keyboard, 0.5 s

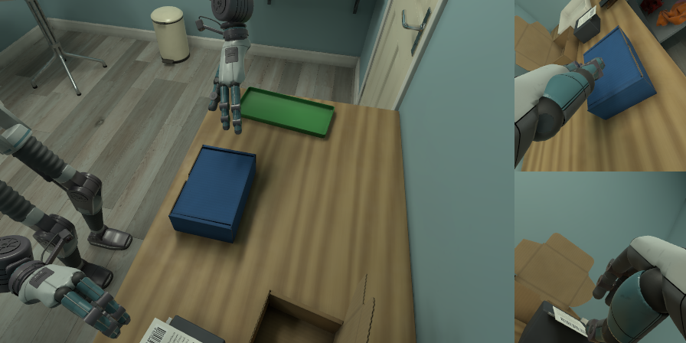R -250 605 145, 75 50 -43, 45 -87 -21, 31, tips 22 32 153, 30 83 155, 6 83 154. L -49 583 712, 18 98 -1, 6 0 100, 35, tips 72 -128 92, 37 -177 120, 6 -190 126. Base. Camera 1529, 0 78 63, 100 0 0

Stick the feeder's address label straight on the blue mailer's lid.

R> d29 f35 s13 x15 thumb 0 5 0 index 0 -8 0 middle 0 -8 0
